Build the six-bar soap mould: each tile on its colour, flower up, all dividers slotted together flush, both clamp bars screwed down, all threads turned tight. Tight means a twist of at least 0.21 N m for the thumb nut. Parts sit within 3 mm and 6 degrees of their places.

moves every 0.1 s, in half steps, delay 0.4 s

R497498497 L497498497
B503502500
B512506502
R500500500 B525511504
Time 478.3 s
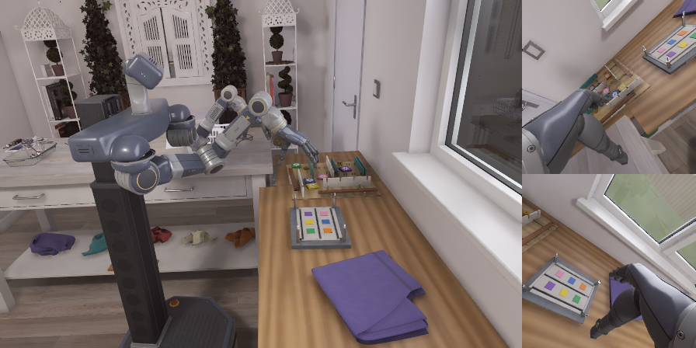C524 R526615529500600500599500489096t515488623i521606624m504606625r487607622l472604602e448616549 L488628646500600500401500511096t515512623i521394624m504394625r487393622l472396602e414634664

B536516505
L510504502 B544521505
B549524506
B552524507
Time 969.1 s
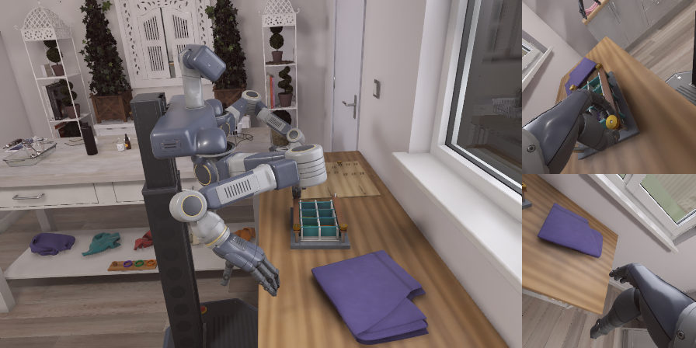C524 R487641411500600500599500486096t515488623i521606624m504606625r487607622l472604602e523584447 L528668576501600495500505600032t515477624i524430625m506430625r490460566l478461559e483589657

L497500500500522500500t500496500i500504500m500504500
L497500500500536500500t500501500i500504500m500504500e528516486
L497500500501554501500t500501500i500502500m500501500
L497500500501570501500t501486496i499506498m500505498r500500499l501500499e557520464
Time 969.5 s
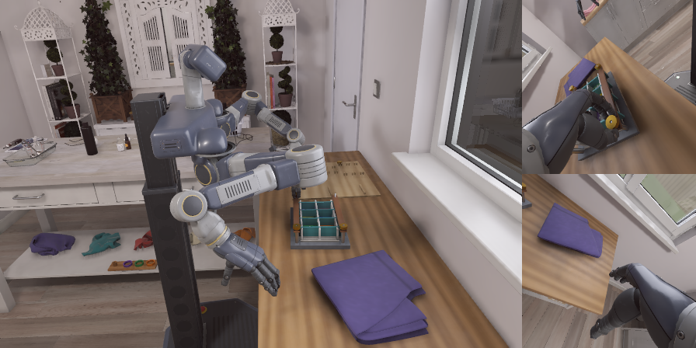C524 R487641411500600500599500486096t515488623i521606624m504606625r487607622l472604602e523584447 L528668576501600496503504600025t515473624i524433625m506433625r490460566l478461559e484589657

L499500501500586500500t502474491i498511496m500510495r500500497l501500497
L499498501501598499500e578514434
L497498500503604500500t502477492i498513496m499511495r500500497e577504424
L497498500503604500500r500500497l501500498e572496416
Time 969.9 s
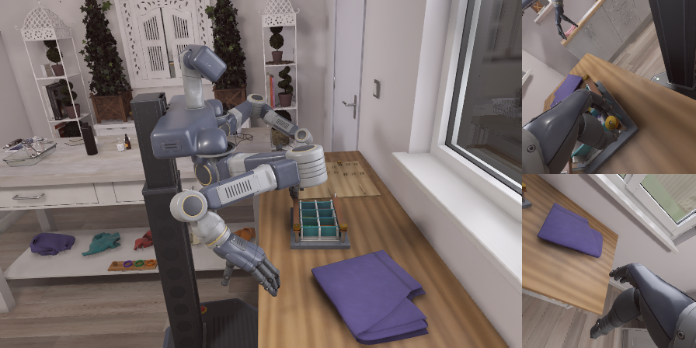C524 R487641411500600500599500486096t515488623i521606624m504606625r487607622l472604602e523584447 L528668575499600496535504593023t515473624i524435626m506436625r490460566l478461559e489592654

L496498501501604501500l501499498
L496498501501604501500t503474490i498514495m500511495r500500497l500499498e547492424
L496498501500604500500r500500497l500500498
L496498501501604499500t502473489i498515495m500512495l500500498e530480435
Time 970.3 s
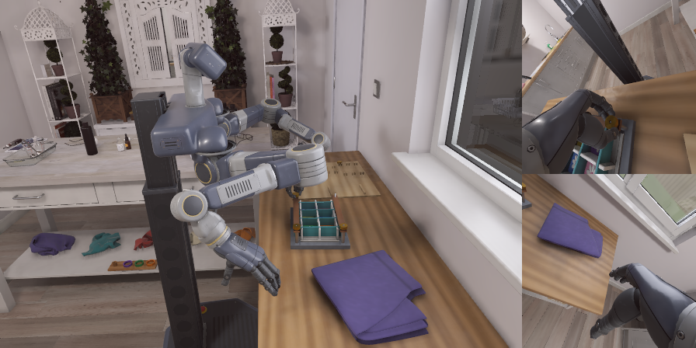C524 R487641411500600500599500486096t515488623i521606624m504606625r487607622l472604602e523584446 L528668575497600498589504545019t515470624i524435625m506437624r490460562l479461556e505595641

L496498501501602499500r500499498l500499498
L497498503503592500500t503471488l500499498e515480457
L497498503501556501500i497515495m501512495r499499499
Lr499499499l500499499
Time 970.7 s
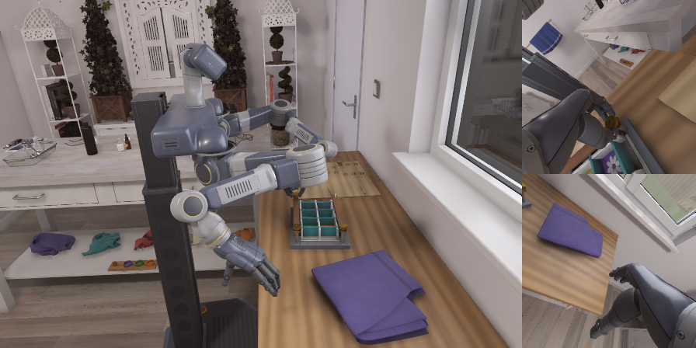C524 R487641410500600500599500486096t515488623i521606624m504606625r487607622l472604602e523584446 L528668575497600502591503458018t515470624i524436625m505438624r490460559l479460553e517593621

Lt502472489
Lt502473490i498514495m500512495r500499499
L498498504500496500500t501481494i499510497m500508497
L498496504500486500500t500494498i500503499m500502499
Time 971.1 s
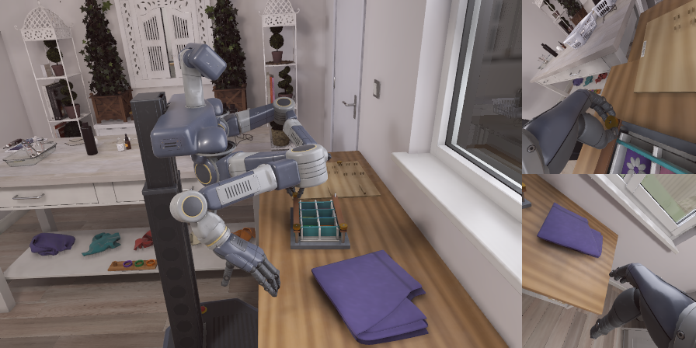C524 R487641410500600500599500486096t515488623i521606624m504606625r487607622l472604602e523584446 L528668575498600504563504423018t516469624i524436625m505437624r490459557l479459552e519590615

L498496504500468500500t500501500i499499500m500499500r500501500
L498498504499436499500t501502500i499497500m500498500e492514527
L498498504499410499500t501502500i499496500m500497500e485514540
L498498504499398499500t502504500i500495500m500496500r500500501l500501501
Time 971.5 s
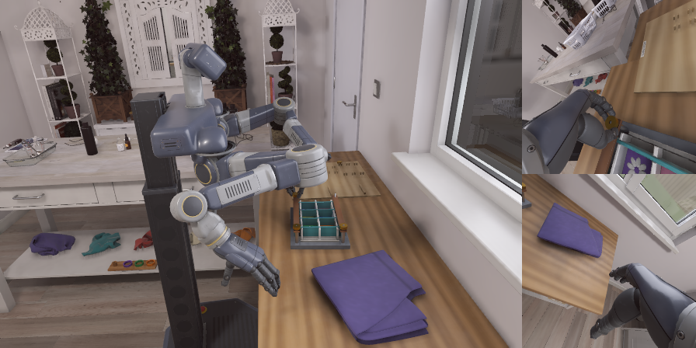C524 R487641410500600500599500486096t515488623i521606624m504606625r487607622l472604602e523584446 L528668575497600504566505425019t515471624i524436625m506437625r490458556l478458551e519591616

L497500503497396500500t501504500i500497500m500496500r500500503l500502504e470514562
L499500501497396500500t500503500m500497500r500501503l500501503
L499500501499396501500m500498500r500501506l501501506e453508573
L497498503499398501500
